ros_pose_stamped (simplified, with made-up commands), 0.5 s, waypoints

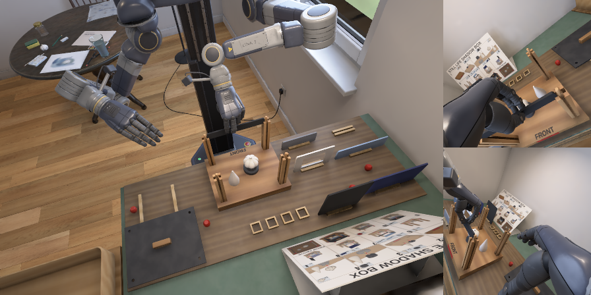R 410 -275 1156, 13 39 -91, 78 53 34, 96, tips 15 -12 123, 21 106 124, 4 106 125, -13 107 122, -28 104 102. L 416 -28 1072, 4 0 -100, -100 -4 -4, 0, tips 15 -39 124, 24 -53 125, 6 -55 125, -10 -43 56, -22 -42 51. Base. Camera 953 -127 1708, -59 7 -80, 27 95 -12
right_pose: {position: {x: 0.4103, y: -0.2754, z: 1.1564}, orientation: {x: -0.437, y: -0.875, z: -0.207, w: 0.028}}
right_gripper: {position: 0.0960}
right_thumb: {thumb_x: 0.0150, thumb_y: -0.0120, thumb_z: 0.1231}
right_index: {index_x: 0.0211, index_y: 0.1056, index_z: 0.1242}
right_middle: {middle_x: 0.0040, middle_y: 0.1063, middle_z: 0.1253}
right_ring: {ring_x: -0.0125, ring_y: 0.1067, ring_z: 0.1216}
right_little: {little_x: -0.0281, little_y: 0.1044, little_z: 0.1022}
left_pose: {position: {x: 0.4165, y: -0.0278, z: 1.0720}, orientation: {x: -0.722, y: 0.691, z: -0.012, w: 0.013}}
left_gripper: {position: 0.0005}
left_thumb: {thumb_x: 0.0154, thumb_y: -0.0386, thumb_z: 0.1239}
left_index: {index_x: 0.0240, index_y: -0.0535, index_z: 0.1251}
left_middle: {middle_x: 0.0063, middle_y: -0.0547, middle_z: 0.1250}
left_ring: {ring_x: -0.0104, ring_y: -0.0430, ring_z: 0.0559}
left_little: {little_x: -0.0218, little_y: -0.0419, little_z: 0.0512}
base: {forward: 0.0000, left: 0.0000, turn_left: 0.000}

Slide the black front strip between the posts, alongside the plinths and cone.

right_pose: {position: {x: 0.4104, y: -0.2751, z: 1.1564}, orientation: {x: -0.437, y: -0.875, z: -0.206, w: 0.028}}
left_pose: {position: {x: 0.4170, y: -0.0271, z: 1.0185}, orientation: {x: -0.722, y: 0.692, z: -0.009, w: 0.010}}
left_gripper: {position: 0.0000}
left_thumb: {thumb_x: 0.0184, thumb_y: -0.0496, thumb_z: 0.1209}
left_index: {index_x: 0.0227, index_y: -0.0475, index_z: 0.1231}
left_middle: {middle_x: 0.0053, middle_y: -0.0487, middle_z: 0.1220}
left_ring: {ring_x: -0.0102, ring_y: -0.0424, ring_z: 0.0560}
left_little: {little_x: -0.0213, little_y: -0.0414, little_z: 0.0516}
base: {forward: -0.0002, left: -0.0002, turn_left: 0.000}
